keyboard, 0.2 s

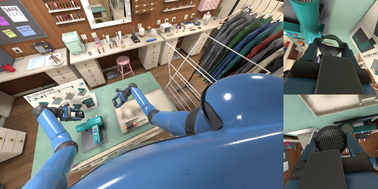R -237 752 404, -73 60 -33, 42 -1 -91, 80. L -504 725 281, 49 84 22, -42 1 91, 65. Base. Camera 860, 0 83 55, 100 0 0

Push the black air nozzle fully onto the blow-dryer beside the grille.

R> x9 L> x10 B -15 27 -0.1
